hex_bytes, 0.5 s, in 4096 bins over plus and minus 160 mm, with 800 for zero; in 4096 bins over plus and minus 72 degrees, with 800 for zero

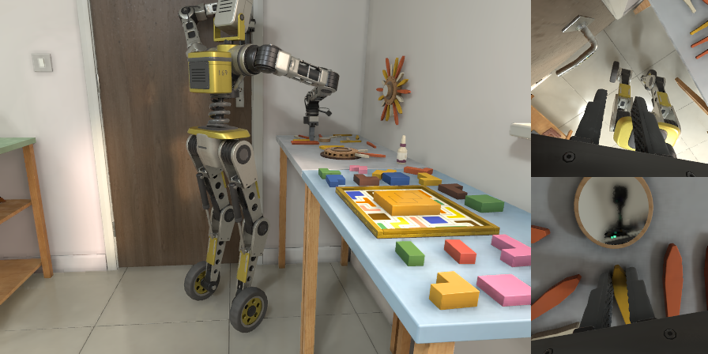R 242 303 1929, 0 100 0, 3 0 -100, 16. L -110 -155 2034, 0 100 0, 71 0 -70, 28. Base. Camera 1145, 0 26 97, 100 0 0

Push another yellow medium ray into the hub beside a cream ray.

81A824733800800800FFF800800800800800800BE2800800800
